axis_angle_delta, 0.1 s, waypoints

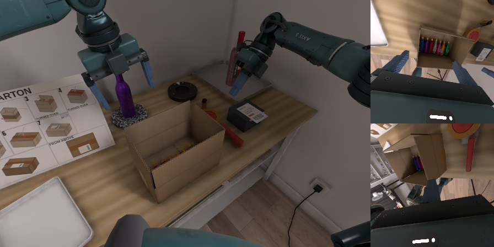R 545 -302 1002, -19 53 -82, 26 -78 -57, 0. L 504 16 1082, 5 -15 -99, 32 -93 16, 110. Base. Head -15 44. Camera 109 -21 1336, 70 -19 -69, -26 -97 0

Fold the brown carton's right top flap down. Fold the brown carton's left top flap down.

right position: -0.1 0.0 0.1; rotation: -0.84 -0.53 -0.08 0.6
left position: 0.0 -0.1 0.0; rotation: -0.08 -0.58 -0.81 0.9; gripper: 10.9
base: 1.3 1.1 -0.7
head: 0.4 -0.1
